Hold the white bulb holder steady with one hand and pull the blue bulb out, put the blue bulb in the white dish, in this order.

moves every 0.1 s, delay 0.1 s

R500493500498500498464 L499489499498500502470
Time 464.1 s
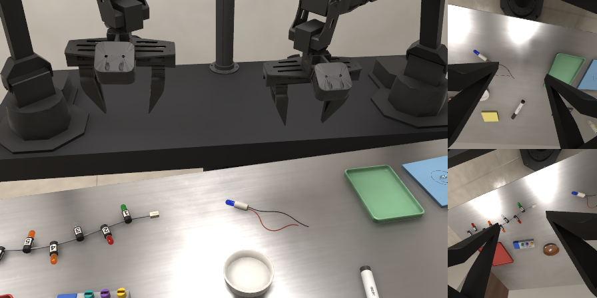C538 R464591390498600501599501512066 L536604401502600501599498511066

R505495502497505495500 L495493496499494503500
R512499505495513489500 L488499491500485505500
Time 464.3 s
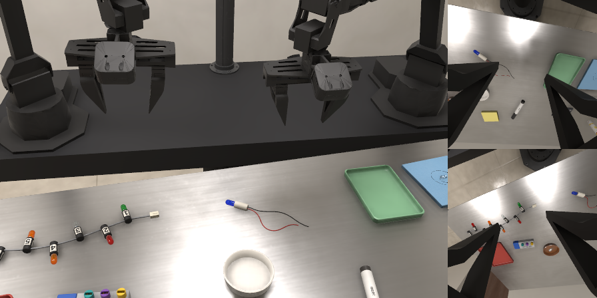C538 R464592389499600501599501511066 L536604401502600501599498512037

R519504509493521483500 L480508485502477507500
R526508513492526479500 L476515480503472508500
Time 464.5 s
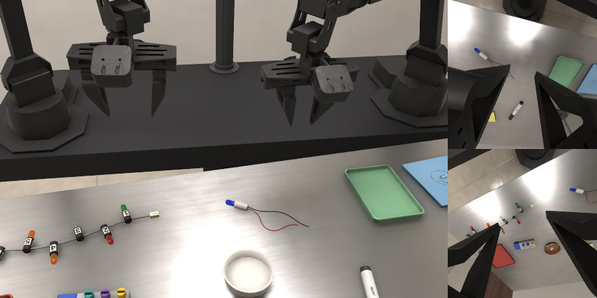C538 R465593389503600500600497503066 L534605400500600502598499520036

R530513514491528477500 L474519477504469509500
R533516515491528477500 L472521476504468509500
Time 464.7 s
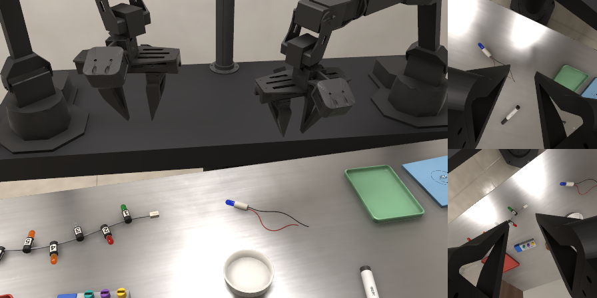C538 R469596391513599494598487488030 L530609397497600505593501536036

R534516514491528477500 L471521477504468509500
R533515514492527477500 L472521478504469509500
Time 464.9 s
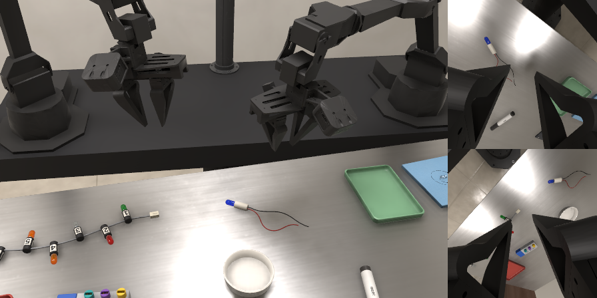C538 R474600393522597487593475472030 L526614394492599507585503552036

R533516513492526478500 L472520480503470509500
R532518512492525480500 L473519481503471509500
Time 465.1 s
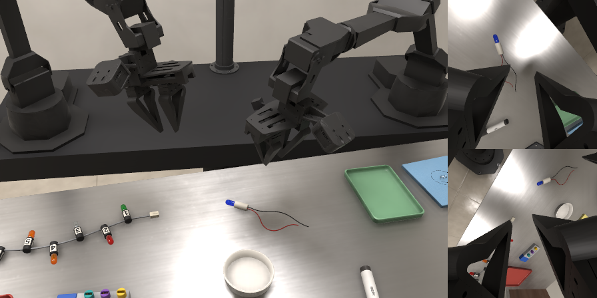C538 R479605395530593480583464458030 L522620391488599509575504566036

R530519512493523481500 L475517484503472508500
R528519513494521483500 L478516487503474507500
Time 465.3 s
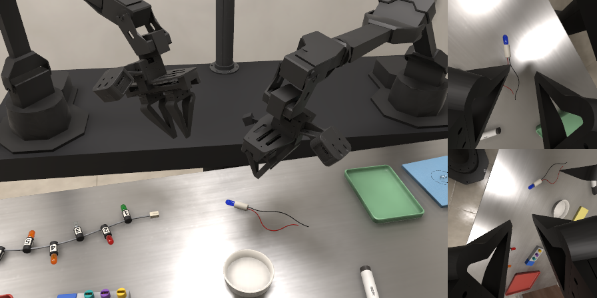C538 R484609397535589472571455446030 L518625389483598509562504578036

R524519513495518485500 L483512490503477507500
R519517511495515488500 L486506492502480507500
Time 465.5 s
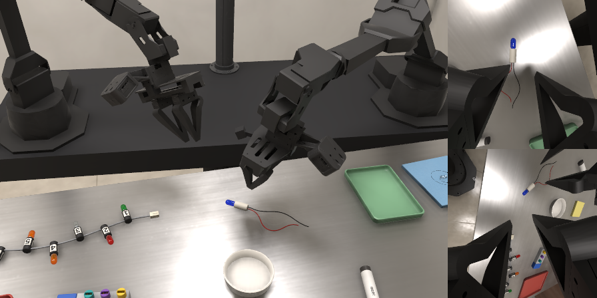C538 R488612399539585464559447439030 L515629388480598509550503586036

R514510508496510491500 L491500494501485506500
R509504505
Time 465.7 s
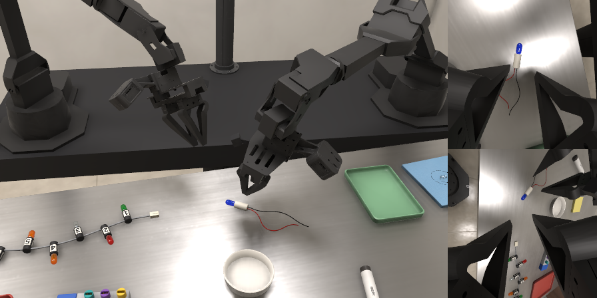C538 R491615400541582459549443434030 L513631387476597508541503591036

hold
hold
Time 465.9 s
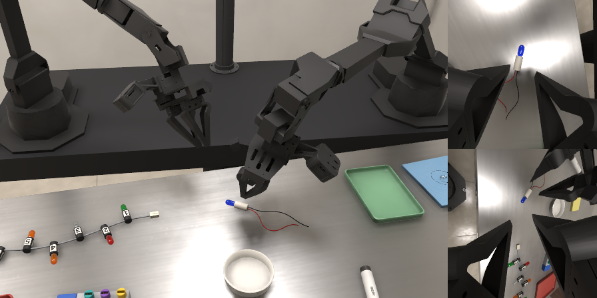C538 R492617401542580457546441434030 L512632387474596508537503593036

hold
L499491497
L495497495
